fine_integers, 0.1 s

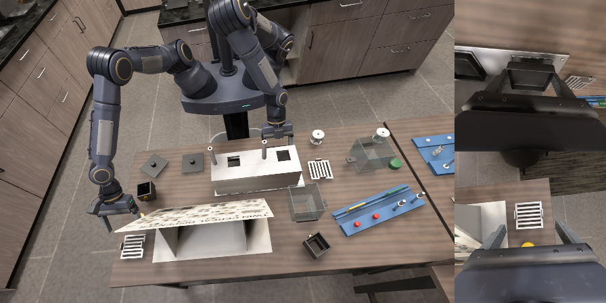R 658 -418 92, 55 -1 -84, -1 -100 0, 104. L 398 162 58, 45 0 -89, 0 100 0, 89. Base. Camera 896 22 832, -56 -7 -83, 6 99 -13
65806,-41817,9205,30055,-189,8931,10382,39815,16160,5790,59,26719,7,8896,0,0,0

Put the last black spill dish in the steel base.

65807,-41822,9203,30057,-187,8930,10382,40115,16210,5519,25,26630,-119,7898,9,10,0
